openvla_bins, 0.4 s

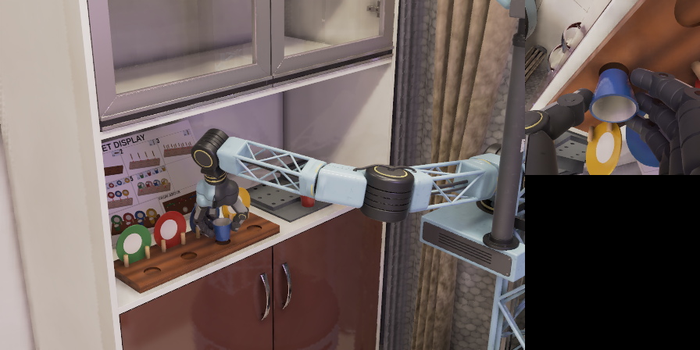R -113 139 2033, 6 74 67, -99 -4 14, 46, tips 0 -34 176, 30 29 178, 0 35 179, -30 28 178. Camera 970, -1 -93 -37

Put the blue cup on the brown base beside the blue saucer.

127 130 128 128 128 128 51 128 127 128 128 129 128 128 129 128 128 129 128
